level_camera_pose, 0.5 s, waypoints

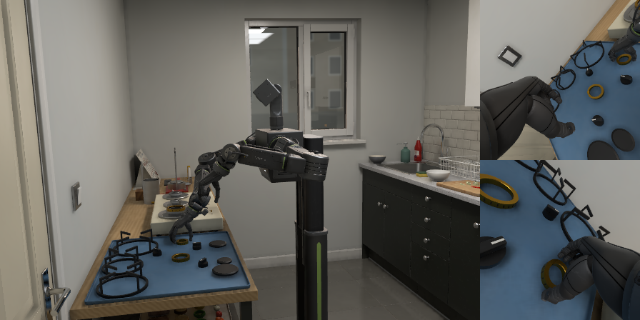R -274 589 1741, -1 100 0, -91 -1 -41, 62, tips 13 2 105, 18 76 106, 3 77 105, -10 77 102, -23 79 90. L -127 349 1475, 0 100 0, 100 0 -8, 26, tips 13 -13 104, 12 -66 105, 5 -37 63, -8 -34 56, -18 -33 50. Base. Camera 609, 0 14 99, 100 3 0
R431647685499600500409499459062t500500500i500500500m500500500r500500500l500500500 L468587619500600500600500492026t500500500i500500500m500500500r500500500l500500500 B500500500

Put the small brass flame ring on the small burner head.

R431648685499600500408499460054t500504500i500496500m500495500r500496500l500496501 Li501500500r500500499l499500501
